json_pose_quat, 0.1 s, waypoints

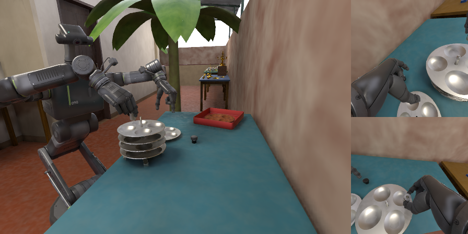R 615 -66 217, 0 42 -91, 100 0 0, 8, tips 15 30 124, 16 61 125, 6 44 64, -10 41 57, -21 40 52. L 590 154 182, 0 -21 -98, -100 0 -1, 56, tips 15 2 124, 15 -95 126, 6 -44 74, -10 -40 66, -21 -40 59. Base. Camera 1155 -502 407, -58 76 -30, 80 60 -3
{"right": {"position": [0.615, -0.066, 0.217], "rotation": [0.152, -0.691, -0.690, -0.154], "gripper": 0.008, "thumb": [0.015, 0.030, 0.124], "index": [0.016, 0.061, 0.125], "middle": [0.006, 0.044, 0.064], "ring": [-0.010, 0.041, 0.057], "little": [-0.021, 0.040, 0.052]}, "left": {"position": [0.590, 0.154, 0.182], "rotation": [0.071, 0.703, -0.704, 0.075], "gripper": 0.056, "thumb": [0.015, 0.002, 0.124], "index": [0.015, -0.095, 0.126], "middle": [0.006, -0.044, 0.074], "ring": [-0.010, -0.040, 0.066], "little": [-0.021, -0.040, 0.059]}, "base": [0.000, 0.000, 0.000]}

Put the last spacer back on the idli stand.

{"right": {"position": [0.593, -0.021, 0.227], "rotation": [0.154, -0.691, -0.690, -0.151], "gripper": 0.000, "thumb": [0.017, 0.046, 0.119], "index": [0.018, 0.045, 0.119], "middle": [0.006, 0.045, 0.063], "ring": [-0.009, 0.040, 0.058]}, "left": {"position": [0.589, 0.154, 0.183], "rotation": [0.072, 0.701, -0.706, 0.075], "index": [0.015, -0.095, 0.125], "little": [-0.021, -0.039, 0.059]}}
